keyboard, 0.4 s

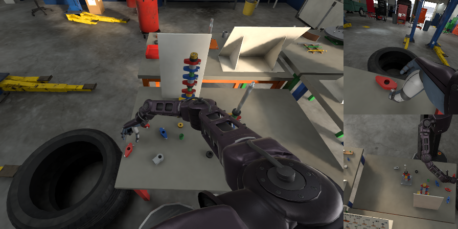R -203 632 340, -10 86 -49, -98 0 19, 36, tips 13 6 105, 12 72 105, 6 37 62, -8 34 55, -18 33 50. Base. Head -28 52. Camera 1404, 0 79 61, 100 0 0

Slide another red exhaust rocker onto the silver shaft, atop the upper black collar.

> a9 f25 s27 x8 thumb 0 6 0 index 0 -7 0
